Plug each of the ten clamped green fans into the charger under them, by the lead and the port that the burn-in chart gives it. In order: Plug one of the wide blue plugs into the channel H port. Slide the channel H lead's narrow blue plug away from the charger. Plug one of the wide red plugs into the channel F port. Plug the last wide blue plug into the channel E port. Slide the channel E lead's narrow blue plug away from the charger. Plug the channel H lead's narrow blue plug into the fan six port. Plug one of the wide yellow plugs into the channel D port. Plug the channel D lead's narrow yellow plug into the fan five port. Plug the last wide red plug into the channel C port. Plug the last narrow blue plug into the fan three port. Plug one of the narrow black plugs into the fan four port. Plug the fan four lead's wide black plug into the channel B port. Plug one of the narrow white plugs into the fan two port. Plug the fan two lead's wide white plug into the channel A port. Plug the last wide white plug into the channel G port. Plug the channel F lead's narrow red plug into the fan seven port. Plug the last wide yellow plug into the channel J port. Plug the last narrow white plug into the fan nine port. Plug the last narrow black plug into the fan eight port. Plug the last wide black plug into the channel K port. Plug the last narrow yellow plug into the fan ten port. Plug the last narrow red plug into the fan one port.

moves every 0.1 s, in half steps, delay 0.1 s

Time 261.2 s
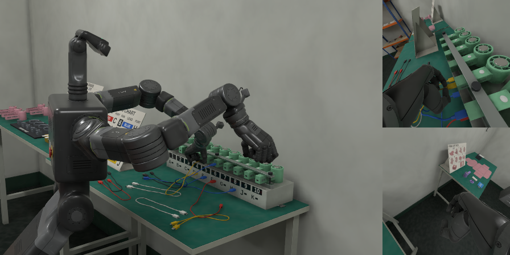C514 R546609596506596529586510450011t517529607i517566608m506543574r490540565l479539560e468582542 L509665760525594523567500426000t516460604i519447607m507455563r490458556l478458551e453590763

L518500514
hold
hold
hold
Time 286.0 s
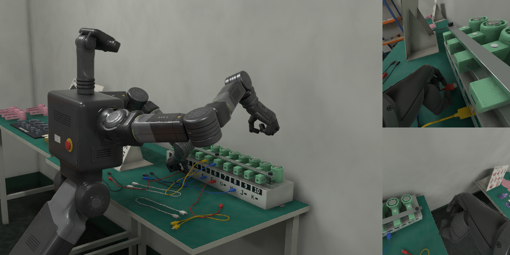C514 R560609673496596529598510481011t517529607i517566608m506543574r490540565l479539560e503582596 L488684783528591530568503427004t518467606i518440608m506455564r489457556l478458551e436601782

hold
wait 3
L498496500
hold
hold
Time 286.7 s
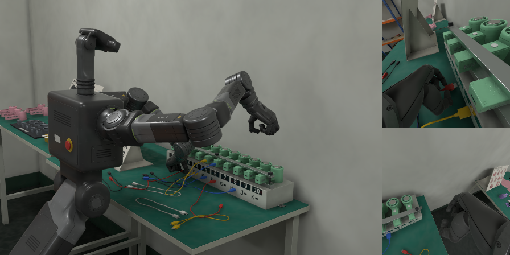C514 R560609673496596529598510481011t517529607i517566608m506543574r490540565l479539560e503582596 L489684783528591530568503427005t517467606i518440608m506455566r490458559l479459553e436601782

hold
L497496504498502500500
L499494506498502502500
L502494509
L503496507
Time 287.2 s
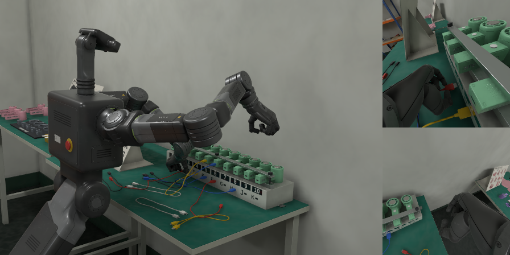C514 R560609673496596529598510481011t517529607i517566608m506543574r490540565l479539560e503582596 L489684783528592529567503426005t517467606i518440608m506455566r490458559l479459553e435601782

L503498505
L502498502
L500498502
hold
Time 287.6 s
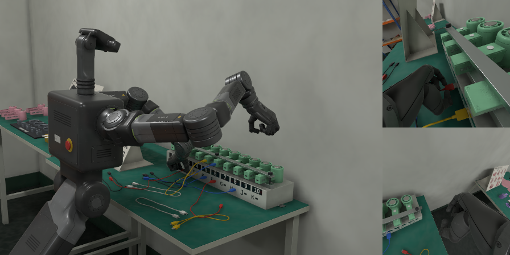C514 R560609673496596529598510481011t517529607i517566608m506543574r490540565l479539560e503582596 L490683784528592529567503426005t517467606i518440608m506455566r490458559l479459553e436601782

hold
Lt501495497i501506497
Lt501493497i501507496m500500499r500499499l500500499
L500498502m500500498r500499498l500499498
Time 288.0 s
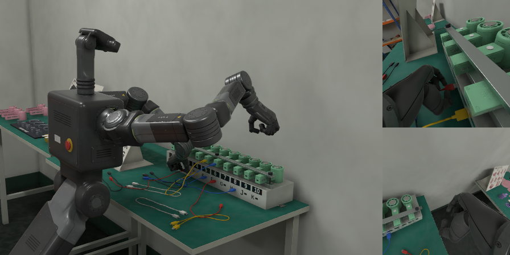C514 R560609673496596529598510481011t517529607i517566608m506543574r490540565l479539560e503582596 L490683784528592529567503426004t517467606i518440608m506455566r490458559l479459553e436601782

Lt501492497i501508496
L501498504m500500498
L503498505500498500500
L505498505500496500500t501492496r500499499
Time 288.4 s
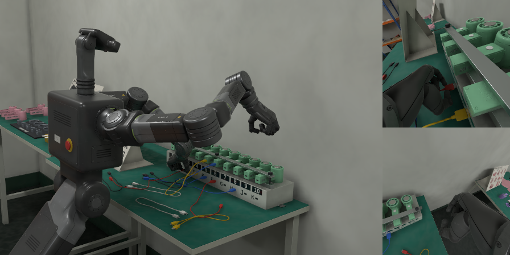C514 R560609673496596529598510481011t517529607i517566608m506543574r490540565l479539560e503582596 L490683784528592529567503426004t518467606i518440608m506455564r490457557l478458551e436601782

L505498505t502490496i502510495
L503498505500498498500t502489495i502512494
L501498504500498498500t502487494i502513493
L501498504t503486493i503514492
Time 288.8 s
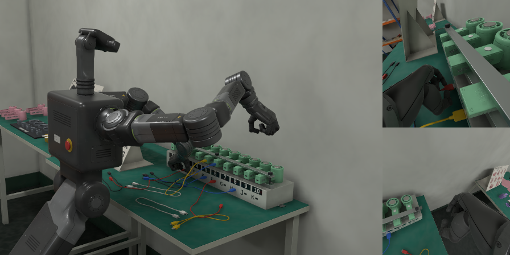C514 R560609673496596529598510481011t517529607i517566608m506543574r490540565l479539560e503582596 L491683785527592529569503427004t517467606i518440608m506455563r490457556l478458551e436601781

Lt503484492i503516491
hold
Lt503479488i503521486
Lt504478487i502522485
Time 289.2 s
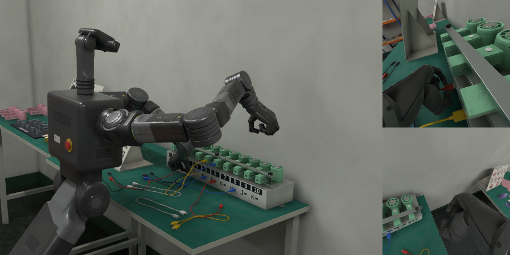C514 R559609673496596529598510481011t517529607i517566608m506543574r490540565l479539560e503582596 L490683785527592529569503428003t517466606i521440609m506455563r490457556l478458551e436601781

Lt504478486i502522484
Li504523484
L501500504500498500500
L503498505500496500500
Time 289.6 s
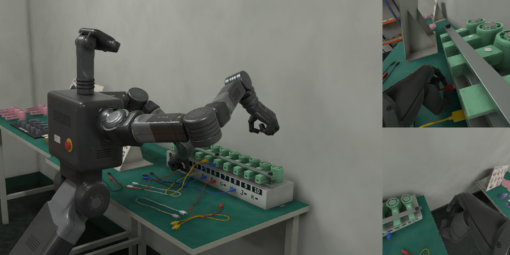C514 R560609673496596529598510481011t517529607i517566608m506543574r490540565l479539560e503582596 L491683785527592529569503428004t516466606i519440609m506455563r490457556l478458551e436601781

L505498507500494500500
L508498510500494500500
L510498510500494500500
L510498510500494500500
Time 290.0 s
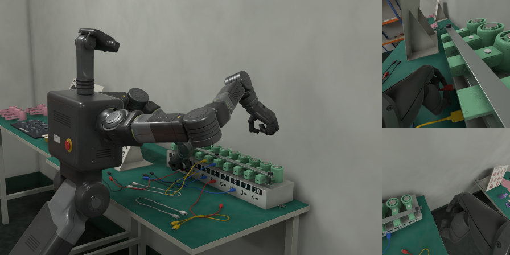C514 R559609673496596529598510481011t517529607i517566608m506543574r490540565l479539560e503582596 L491683785526592530571503430003t515466606i518440609m506455563r490457556l478458551e437602780

L512498513500494498500
L513498515500494498500
L513498515500492498500
L512498511500486500500t508478487
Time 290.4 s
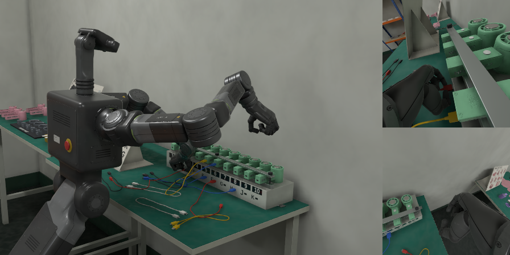C514 R559609673496596529598510481011t517529607i517566608m506543574r490540565l479539560e503582596 L492683785525592531574503433003t514466606i518440609m506455563r490457556l478458551e437603779

L508500510500492500500e501520494
L502500511500510500500e489512514
L500500512500522498500e483502523
L500498510
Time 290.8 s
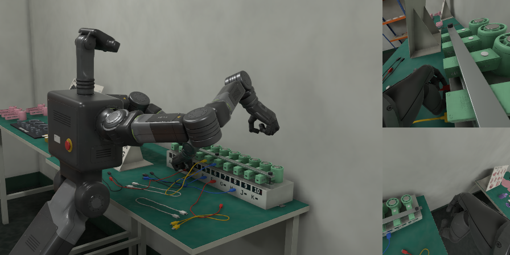C514 R560609673496596529598510481011t517529607i517566608m506543574r490540565l479539560e503582596 L493683786524592531574503433003t514466606i518440610m506455563r490457556l478458551e436605780

hold
L503498507500500500500
hold
L501498506t507483491i504518488
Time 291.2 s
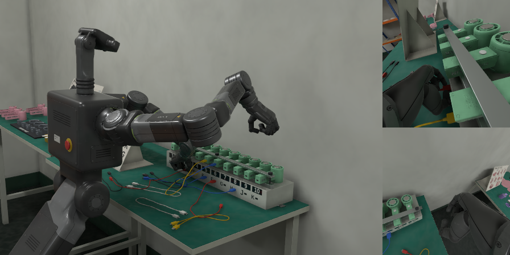C514 R559609673496596529598510481011t517529607i517566608m506543574r490540565l479539560e503582596 L493683786526592530571503429003t514466606i518440610m506455563r490457556l478458551e436605781

L498498502t502494497i501507496
L494498499t500501500i500499500
Lt500501500
L494498497498502500500t500502500i500498500
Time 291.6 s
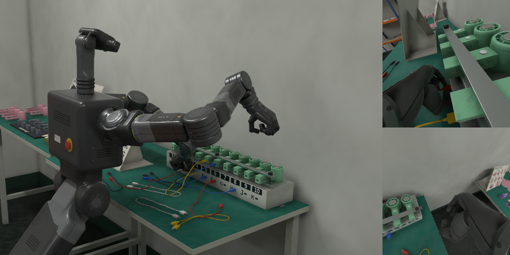C514 R560609673496596529598510481011t517529607i517566608m506543574r490540565l479539560e503582596 L493683786526592530571503429005t514467606i518439609m506455563r490457556l478458551e436605781

L489500494496508501500t500503500i500497500
L482502488493514503500t500506500i499493499m500500502r500501501l500501501
L478506486491518502500t501506501m500501506r500500503l500500503
L478506486491518502500t502503500i499497499r500501504l500501503
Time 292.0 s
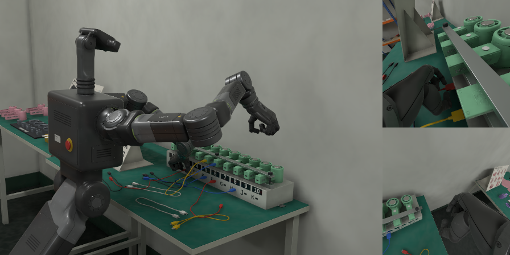C514 R560609673496596529598510481011t517529607i517566608m506543574r490540565l479539560e503582596 L491684785527593526566501425012t514471606i517434609m506455564r490457557l478459552e434604783

L485502491495512503500i500500499m500500506r500503505l501503504
Lm500500506r500502506l501502505
L498498500t501500500l500500503
Ll500499503
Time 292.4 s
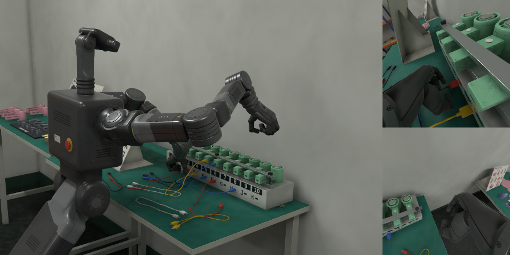C514 R560609673496596529598510481011t517529607i517566608m506543574r490540565l479539560e503582596 L489685783527594521561500421014t516473606i517433608m506456572r490460563l479461557e432603786

Lm500500501r500500502l500500502
R488500510500496500500 L492486498
R473508523500490498500 L485466493m500500501
R451518543502482498500 L479436494498504500500
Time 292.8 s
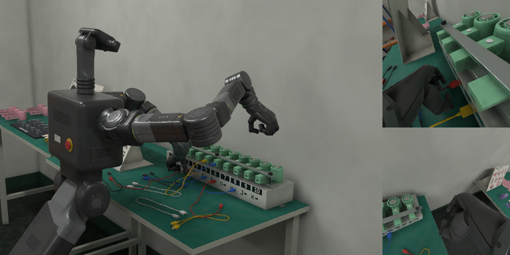C514 R559610674495596529598510482011t517529607i517566608m506543574r490540565l479539560e503582596 L488684783527594521561500421014t517473607i517433608m506456574r490459566l478461559e432602786

R431528562503474496500 L474408499498508500500
R418534574502468498500 L470388508496514499500
R413538581502466498500 L469382512496516499500
R413538579504466499500 L470384517496516501500
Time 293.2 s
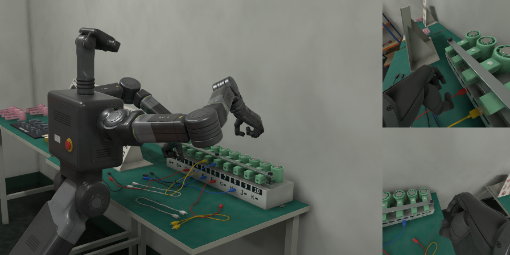C514 R546616686492595529600509500011t517529607i517566608m506543574r490540565l479539560e504583596 L483666783529594518556499417014t517473607i517433608m506456574r490459566l478461560e427591791

R413538581504464499500e515492525 L474382517498516502500
R418536578504464499500e518490532 L474382517498518502500
R415536579504466499500e522488541 L474382517498518500500
R415538579504466499500e525488550 L472382519496518499500
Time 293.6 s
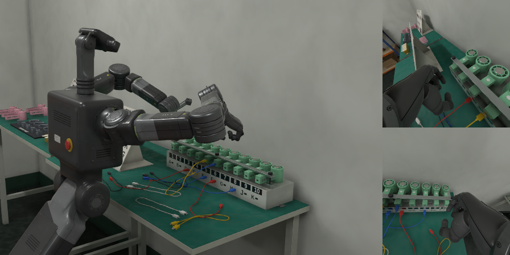C514 R530623701486595528597507523011t517529607i517566608m506543574r490540565l479539560e507582602 L479643785530595512546497411014t517473607i517433608m506456574r490459566l478461560e416577798

R413538581504466499500e526488556 L472382519496518501500e433426509
R413538581504466499500e528490563 L466386526496518501500e422422505
R413536579506466499500e529494571 L458394537498520502500e411438509
R413536579504464499500 L445410552498520502500e396468522
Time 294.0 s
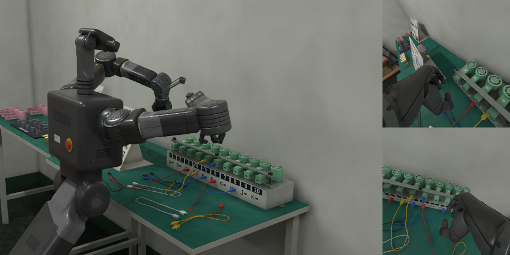C514 R513631717481594527589506544011t517529607i517566608m506543574r490540565l479539560e512579612 L473621790531595506535495406014t517473607i517433608m506456574r490459566l478461560e402563800

R413538581504464499500 L433432570496522501500e382494532
R415536581504466501500 L427460583496520501500
R415538581506466501500 L423480593496520499500
R417536580506466501500 L421494592498518502500
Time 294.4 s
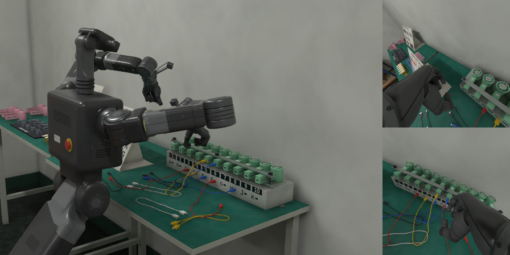C514 R496639732474594524576504564011t517529607i517566608m506543574r490540565l479539560e518579629 L461610803531595500521493403014t517473607i517433608m506456574r490459566l478461560e380560805

R418538578506466501500 L423498593498518502500
R416538577504466501500e504516605 L423498593498518502500
R416538577504466501500 L423498593498518502500
R416538577506466501500 L421498592498518502500
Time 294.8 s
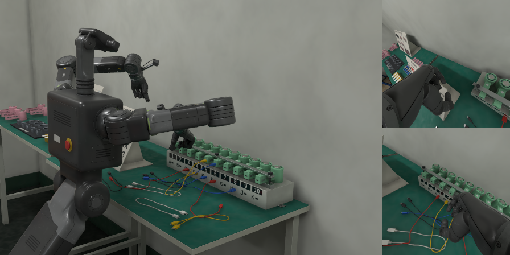C514 R480647747469593520560503580011t517529607i517566608m506543574r490540565l479539560e520583648 L446610821529595494509491401014t517473607i517433608m506456574r490459566l478461560e358570809

R416538577506466503500 L421498592500518502500
R420540576506468503500 L432498578500516502500
R422546574504468503500 L445498563500514500500
R430560566504472501500e468542590 L466498538500510500500
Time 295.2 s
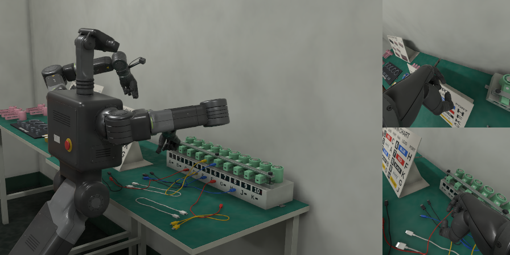C514 R463655763463592514540502592011t517529607i517566608m506543574r490540565l479539560e517588668 L431610838527596489498489401014t517473607i517433608m506456574r490459566l478461560e342580808

R442578556504476501500e469552575 L484498517
R458588539504482501500 L498496502
R475592524502488500500
R487578512502494500500
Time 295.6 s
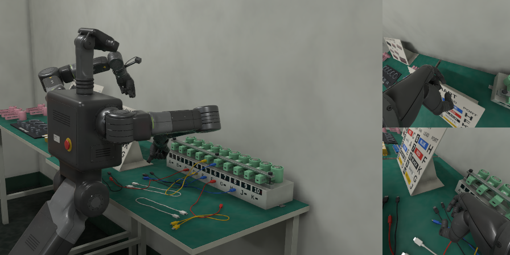C514 R452670773461591510525501597011t517529607i517566608m506543574r490540565l479539560e511598684 L428610842527596488494489401014t517473607i517433608m506456574r490459566l478461560e339582807

R495558503
R498534498
hold
hold
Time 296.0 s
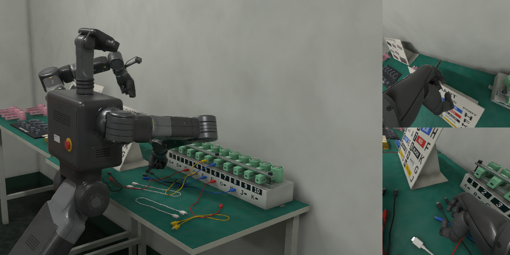C514 R451680774460591509523500597011t517529607i517566608m506543574r490540565l479539560e509608686 L428610842527596488495489401014t517473607i517433608m506456574r490459566l478461560e339582807

hold
R500498498
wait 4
R499496496 L501496494
hold
L501496494
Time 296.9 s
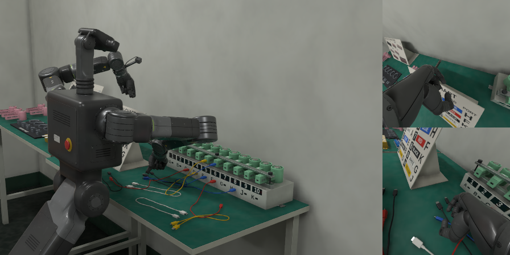C514 R451680774461591509523500597011t517529607i517566608m506543574r490540565l479539560e509608686 L428610842527596488495489401014t517473607i517433608m506456574r490459566l478461560e339582807

L501496496
hold
hold
R498510498t500501499i500498499
R496522499500502500500t501506497i501494497m500500499r500500499l500500499
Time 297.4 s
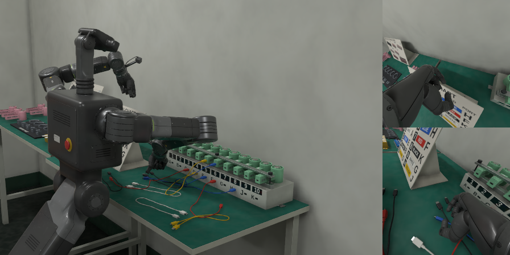C514 R451680774461591510523500597011t517529606i517566608m506543574r490540565l479539560e509608686 L428610842527596488495489401014t517473607i517433608m506456574r490459566l478461560e339582807

R492538500t500502499i500498499m500501500r500500501l500501500
R492542500500502500500t501507498i501493498m500500498r500500499l500501498
R492540498500502500500t500499502i500501502m500500501r500500501l500500501
R496528499t500501500i500497500m500500501r499500500l500499500
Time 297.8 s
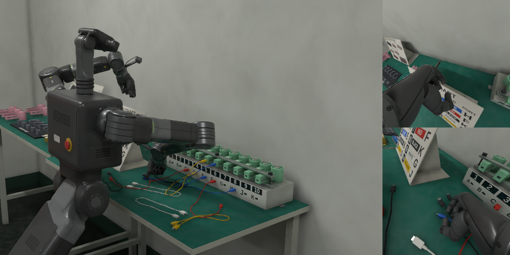C514 R450688774461591510524500597003t518534605i518560606m506543573r490540565l479540559e507614686 L428610842527596488495489401014t517473607i517433608m506456574r490459566l478461560e339582807

R498516498t499496502i499503502r500500501l500499501
R498510498t500498501
R500504498t500498501
hold
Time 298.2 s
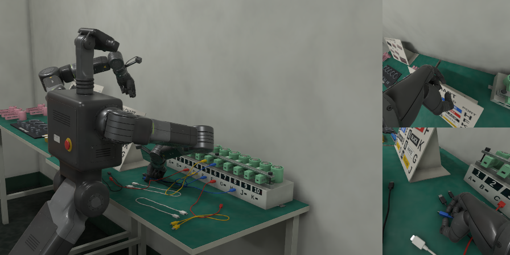C514 R449691774461591510525500597005t517532606i518561607m506543574r490540566l479539560e506618686 L428609842527596488495489401014t517473607i517433608m506456574r490459566l478461560e339582807

Ri500503501
Rt500498501
hold
Ri499503501
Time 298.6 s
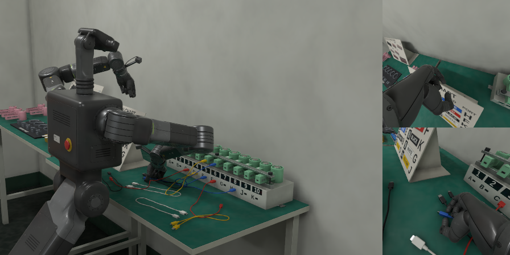C514 R449691774461591510525500597006t518532606i518562607m506544574r490540566l479539560e506618686 L428610842527596488495489401014t517473607i517433608m506456574r490459566l478461560e339582807

hold
hold
Rt500504501i500496501
hold
